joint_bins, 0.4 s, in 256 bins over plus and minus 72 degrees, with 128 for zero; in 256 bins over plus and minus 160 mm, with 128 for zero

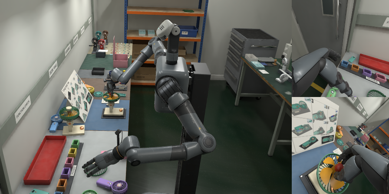R joints 44 98 -84 119 36 -64 125, 466 -485 186, 0 0 -100, 43 -90 0, 35, tips 17 21 124, 26 72 125, 6 73 125, -13 40 63. L joints -42 30 30 122 -119 43 -145, 395 404 233, 45 -46 -76, -71 -70 1, 96, tips 17 13 122, 29 -106 123, 6 -107 125, -18 -107 121. Torso joints 781. Base. Camera 143 1462 1128, 2 -90 -44, -100 -5 4

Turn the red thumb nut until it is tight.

116 143 126 118 92 201 86 94 128 128 128 128 128 128 128 128 128 128 128 129 128 128 128 128 128 128 128 255 128 128 128 128 128 128 128 128 128 128 128 128 128 128 128 128
